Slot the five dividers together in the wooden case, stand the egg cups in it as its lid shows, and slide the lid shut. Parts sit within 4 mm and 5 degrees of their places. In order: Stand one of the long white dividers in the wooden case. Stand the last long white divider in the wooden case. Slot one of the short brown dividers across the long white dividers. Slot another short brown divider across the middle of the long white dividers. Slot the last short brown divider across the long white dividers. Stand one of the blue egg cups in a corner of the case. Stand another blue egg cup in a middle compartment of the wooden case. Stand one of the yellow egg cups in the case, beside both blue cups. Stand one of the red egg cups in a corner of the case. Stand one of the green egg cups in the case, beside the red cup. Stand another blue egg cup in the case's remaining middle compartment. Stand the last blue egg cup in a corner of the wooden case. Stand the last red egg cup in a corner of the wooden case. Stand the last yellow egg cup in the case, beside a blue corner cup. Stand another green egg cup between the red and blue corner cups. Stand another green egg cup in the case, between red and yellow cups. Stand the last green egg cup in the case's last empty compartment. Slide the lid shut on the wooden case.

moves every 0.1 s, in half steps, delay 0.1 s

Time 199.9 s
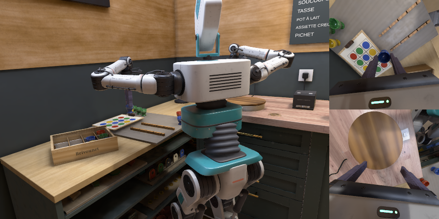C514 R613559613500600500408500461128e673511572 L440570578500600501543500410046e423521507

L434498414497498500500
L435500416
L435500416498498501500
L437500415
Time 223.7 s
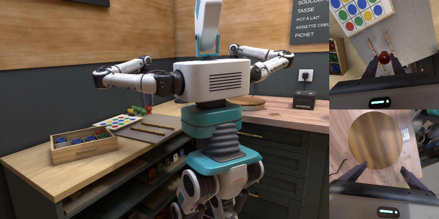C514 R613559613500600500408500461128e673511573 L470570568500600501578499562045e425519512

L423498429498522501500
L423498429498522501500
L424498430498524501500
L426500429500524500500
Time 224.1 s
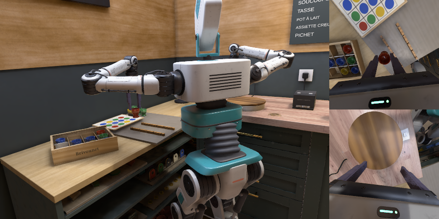C514 R613559613500600500408500461128e673511573 L452569552500600501588500547045e420522489

L424502428500524500500
L423500429498524501500
L423500432498522501500
L424502430498522501500
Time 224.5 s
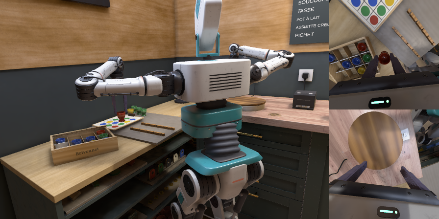C514 R613559613500600500408500461128e673511573 L435570536500600501595499530045e422524467

L423502429498524501500
L423502429498524501500e526508437
L423504429500524500500e527510444
L424504430501524502500e524508451
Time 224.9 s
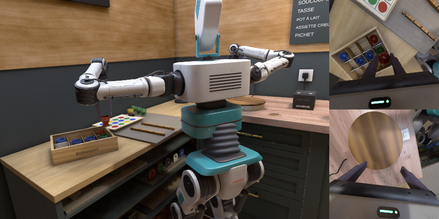C514 R613559613500600500408500461128e673511573 L418570520501600500599499513045e428525451

L424502430500524503500e522504461
L424502430498524501500e517504470
L424504430498524501500e515502477
L424504430498524501500e513502481
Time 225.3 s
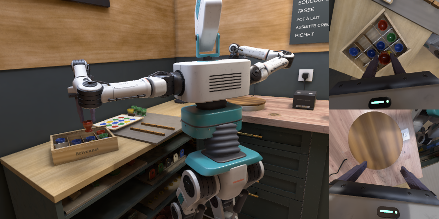C514 R613559613500600500408500461128e673511573 L400571504501600501600499495045e433526442

L428504435498528501500e507500489
L435506440500530503500e505500493
L445508449500522503500e503498497
L454510460498512501500e497498500
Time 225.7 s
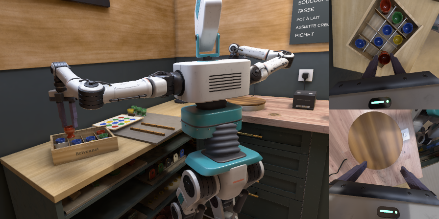C514 R613559613500600500408500461128e673511573 L385573490500600501597500475045e435527439

L464516470e498500501
L475522479e500500497
L488516489e500500497
L497506497e500500497
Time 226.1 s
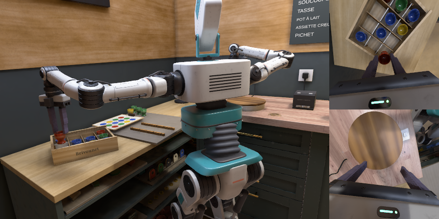C514 R613559613500600500408500461128e673511573 L378576484500600500596500472045e435526439

Le500500500
hold
hold
L500516500
L500536500
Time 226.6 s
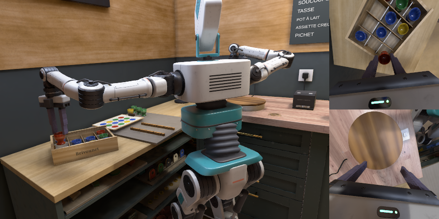C514 R613559613500600500408500461128e673511573 L378577484500600500596500472045e436526439

L500552500
L501560502
L501556502
Re502500499 L500548500e503508497
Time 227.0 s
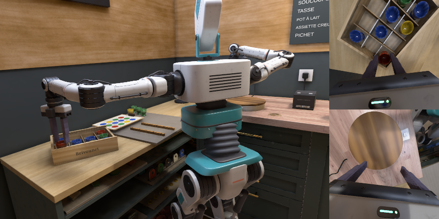C514 R613559613500600500408500461128e673511573 L378589484500600500596500472045e436526437

L500534500
L500520500500500500510
L502510499500500500505
hold
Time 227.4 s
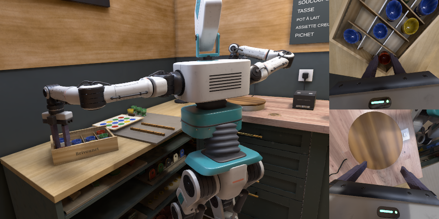C514 R613559613500600500408500461128e673511573 L378596484500600500596500472045e437527437

hold
hold
hold
hold
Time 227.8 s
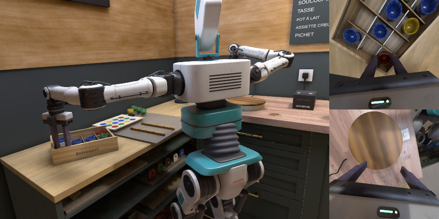C514 R613559613500600500408500461128e673511573 L378596484500600500596500472050e437527437

hold
L500480500
L498458504
L493446526
L490444550
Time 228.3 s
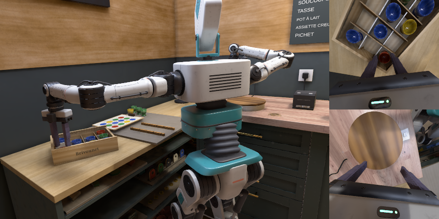C514 R613559613500600500408500461128e673511573 L378592484500600500596500472050e437527437

L489464556
L490488547
L493498526
hold
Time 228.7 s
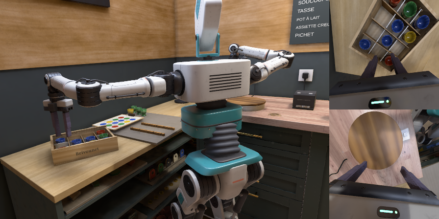C514 R613559613500600500408500461128e673511573 L376584495500600500596500472050e431526445

hold
hold
B499500497
B499500488
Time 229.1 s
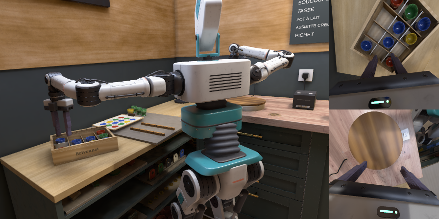C514 R613559613500600500408500461128e673511573 L375584496500600500596500472050e431526446

B500500476
L501500504 B500500463
R503500500 B500500452
B500500443
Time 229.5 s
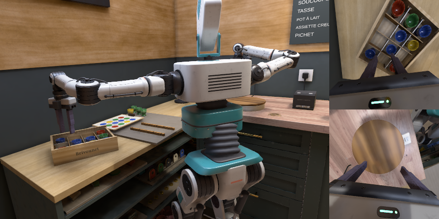C514 R621559608500600500406500467128e678511564 L376584509500600500594500465050e427526455

R502500499 B500500435
L501500502 B500500430
B500500427
B500500427
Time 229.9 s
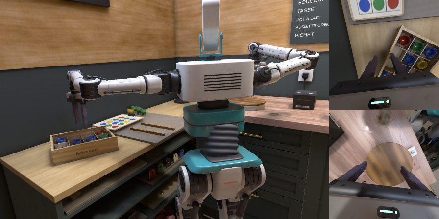C514 R642559594500600500401500486128e689512539 L382584545500600500585500447050e422526482

B500500429
B500500432
B500500438
B500500447
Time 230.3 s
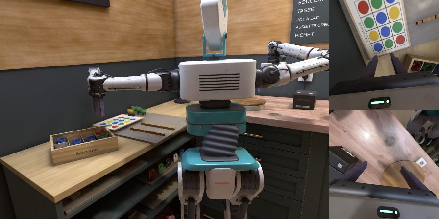C514 R661559573500600500400500509128e695512509 L397584583500600500571500430050e422526512

L497500500 B500500457
B500500467
R498500501 L499500498 B500500479
hold
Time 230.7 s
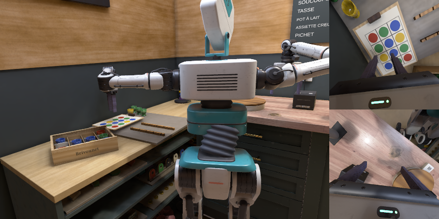C514 R671559557500600500403500522128e696512489 L410584605500600500561500421050e425526532

R498500501 L497500497
hold
hold
hold
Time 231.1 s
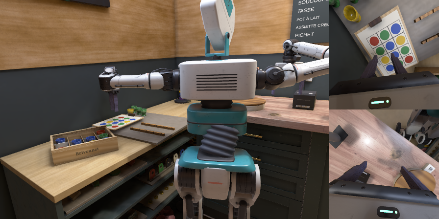C514 R671559556500600500403500524128e696511488 L411584606500600500560500420050e426526533

L507498515498508501510
L514498533498516504500
L522496552497524505500
L528494565498532507500
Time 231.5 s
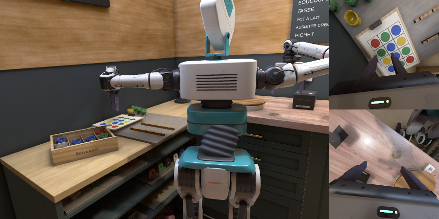C514 R671559556500600500403500524128e696511488 L413583609499600499555500416050e426526536

L532496573496536508500
L531496575496536508500
L533496577498536510500
L531498575499536508500
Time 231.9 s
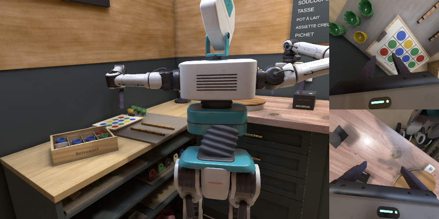C514 R671559556500600500403500524128e696511488 L420582625493600498531500405060e431526553

L530502574499536508500
L527506571500536510500
L523508559500534510500
L519512544501528507500
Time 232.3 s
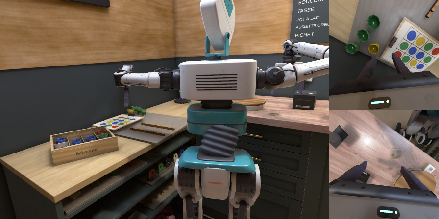C514 R671559556500600500403500524128e696511488 L427583641486599499503500400060e439526567

L514522535501516504500
L510530525
L506522513
hold
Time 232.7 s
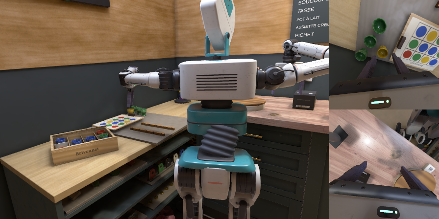C514 R671559556500600500403500524128e696511488 L430587650482598501489499401060e444527574

L500500500
hold
hold
L500512500
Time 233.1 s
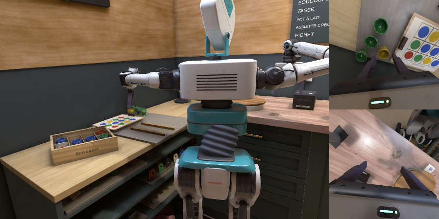C514 R671559556500600500403500524128e696511488 L430588650482598502490500401060e444527574

L501524502e498498501
L501528502
L500522503
L500512500
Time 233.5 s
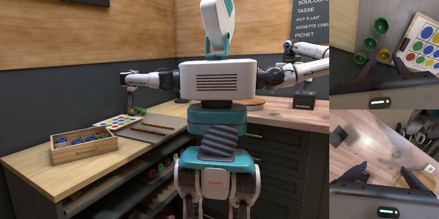C514 R671559556500600500403500524128e696511488 L431593650482598501490500401060e444527574

hold
hold
L500500500500500500460
L500500500500500500460
L500500500500500500460
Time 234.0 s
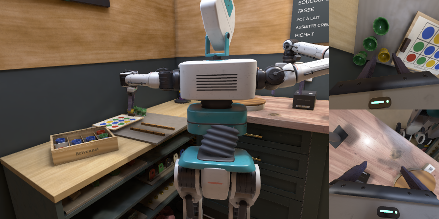C514 R671559556500600500403500524128e696511488 L431594650482598502490500401060e444528574

L500500500500500500460
L500500500500500500490
L500500500500500500490
L500500500500500500490
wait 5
L500482500
L500458500
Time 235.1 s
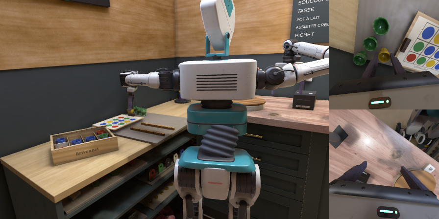C514 R671559556500600500403500524128e696511488 L431594650482598502490500401046e444528574

L500428500
L498412494500498500500
L487424472500494500500
L478446448500486500500
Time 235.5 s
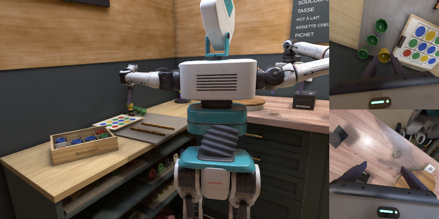C514 R671559556500600500403500524128e696511488 L430580650482598502490500400046e444524574

L473468436500476500500
L472484435499468498500
L471492431499464498500
L470494423499464498500
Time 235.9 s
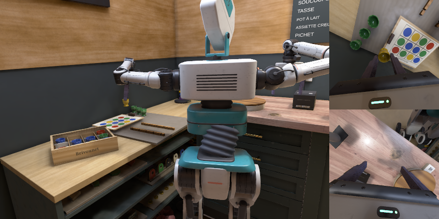C514 R671559556500600500403500524128e696511488 L425571637483598499507501400046e437523565

L467494416500464500500
L465494414500464500500
L465496414499464498500
L464496416497464500500
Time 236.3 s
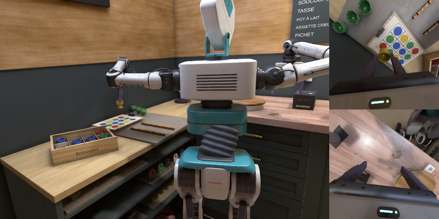C514 R671559556500600500403500524128e696511488 L417570619483598495535501406046e430525550

L464496416497464500500
L467498416499464498500
L467498416500466500500
L465498414498466501500
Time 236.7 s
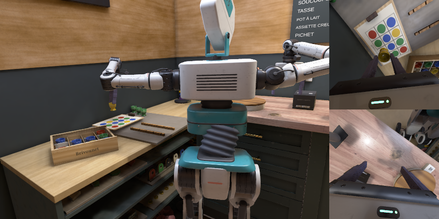C514 R671559556500600500403500524128e696511488 L409569600486599490560500420046e426526536

L465498414499464498500
Re500500500 L467500416499464498500e501488432
L465500414500464500500e506470425
L465500414498464501500e510462427
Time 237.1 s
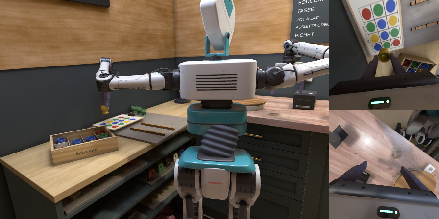C514 R671559556500600500403500524128e696511488 L401569581490599486579500439046e425526520

L467500416500464500500e515452430
L467502416500466500500e519446438
L467502416500466500500e524442444
L465502417500464500500e527442451
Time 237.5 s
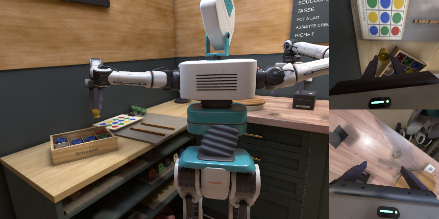C514 R671559556500600500403500524128e696511488 L394570562494598484593500463046e428515505

L465502417500464500500e522462461
L467504416498464501500e516486466
L468504420498464501500e514500467
L471504428500464500500
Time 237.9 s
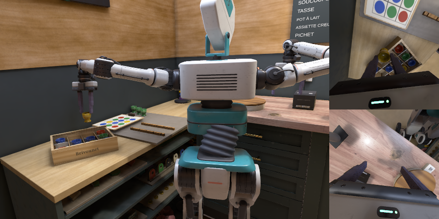C514 R671559556500600500403500524128e696511488 L386571543498598483600500490046e433507495

L477504441500466500500
L482506453498468501500
L481508456498476501500
L480510454500486500500
